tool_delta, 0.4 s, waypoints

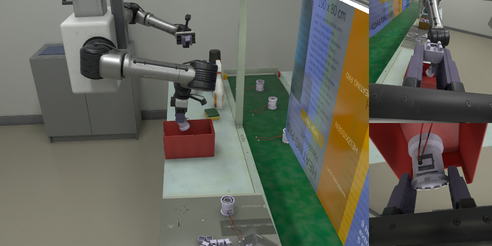R -51 784 1539, -14 99 0, 4 0 -100, 48. L -4 510 1818, 12 -4 -99, -99 0 -12, 21. Base. Camera 1712, -2 47 88, 100 4 0

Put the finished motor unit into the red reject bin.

R501501513500500500491 L500500500500500500479 B500500500
